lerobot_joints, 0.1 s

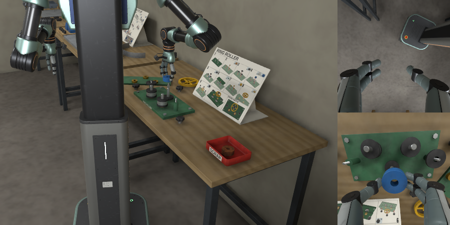R joints -38 43 131 33 -85 4, 237 -332 1004, 0 0 -100, 92 38 0, 45, tips 0 -31 145, 12 31 147, -12 31 147. L joints -23 16 133 15 -109 30, 284 271 1041, 0 0 -100, -95 -33 0, 55, tips 0 37 145, 12 -35 147, -12 -36 147. Torso joints 945. Base. Camera -1536 -79 1687, 88 -13 -45, -13 -99 3
{"right_j1.pos": -37.9, "right_j2.pos": 43.3, "right_j3.pos": 130.9, "right_j4.pos": 32.8, "right_j5.pos": -85.0, "right_j6.pos": 4.4, "right_grip.pos": 36, "right_thumb_x.pos": 0.0, "right_thumb_y.pos": -31.3, "right_thumb_z.pos": 145.2, "right_index_x.pos": 11.5, "right_index_y.pos": 30.7, "right_index_z.pos": 146.6, "right_middle_x.pos": -11.5, "right_middle_y.pos": 30.7, "right_middle_z.pos": 146.7, "left_j1.pos": -22.5, "left_j2.pos": 15.7, "left_j3.pos": 133.4, "left_j4.pos": 15.4, "left_j5.pos": -109.2, "left_j6.pos": 30.5, "left_grip.pos": 44, "left_thumb_x.pos": 0.0, "left_thumb_y.pos": 36.7, "left_thumb_z.pos": 145.3, "left_index_x.pos": 11.5, "left_index_y.pos": -35.5, "left_index_z.pos": 146.7, "left_middle_x.pos": -11.5, "left_middle_y.pos": -36.0, "left_middle_z.pos": 146.6, "t1.pos": 945.0, "forward.pos": 0.0, "left.pos": 0.0, "turn_left.pos": 0.0}

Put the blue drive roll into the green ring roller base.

{"right_j1.pos": -38.4, "right_j2.pos": 44.1, "right_j3.pos": 131.1, "right_j4.pos": 33.1, "right_j5.pos": -84.4, "right_j6.pos": 5.0, "right_grip.pos": 24, "right_thumb_x.pos": 0.0, "right_thumb_y.pos": -5.8, "right_thumb_z.pos": 136.4, "right_index_x.pos": 11.5, "right_index_y.pos": 9.7, "right_index_z.pos": 140.6, "right_middle_x.pos": -11.5, "right_middle_y.pos": 9.7, "right_middle_z.pos": 140.7, "left_j1.pos": -22.6, "left_j2.pos": 15.8, "left_j3.pos": 133.4, "left_j4.pos": 15.4, "left_j5.pos": -109.2, "left_j6.pos": 30.5, "left_grip.pos": 45, "left_thumb_x.pos": 0.0, "left_thumb_y.pos": 37.6, "left_thumb_z.pos": 145.3, "left_index_x.pos": 11.5, "left_index_y.pos": -36.4, "left_index_z.pos": 146.7, "left_middle_x.pos": -11.5, "left_middle_y.pos": -36.3, "left_middle_z.pos": 146.6, "t1.pos": 945.2, "forward.pos": 0.0, "left.pos": 0.2, "turn_left.pos": 0.0}
